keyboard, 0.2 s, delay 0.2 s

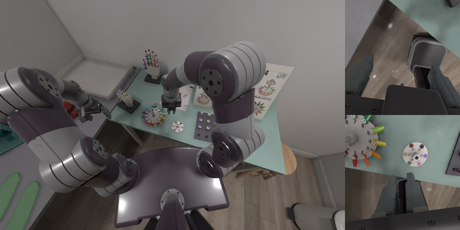R -6 553 347, 0 100 0, 100 0 7, 16. L -409 567 317, 0 100 1, 99 0 14, 94. Base. Camera 751, 0 86 50, 100 0 0

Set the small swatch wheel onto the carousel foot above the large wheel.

R> d21 f38 s4
